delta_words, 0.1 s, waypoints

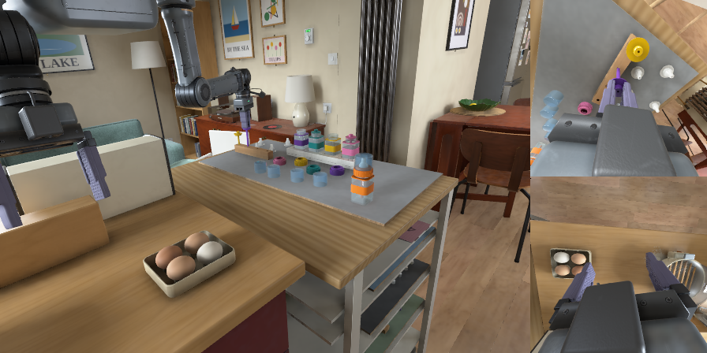R -274 157 350, 23 94 -25, -55 -9 -83, 94. L -108 289 1385, 0 100 0, 41 0 91, 15. Base. Camera 436, -3 37 93, 100 7 0

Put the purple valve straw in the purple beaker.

R right 0 tipaway 1 L right 8 up 26 near 2 tipaway 0 close 3 B500500500
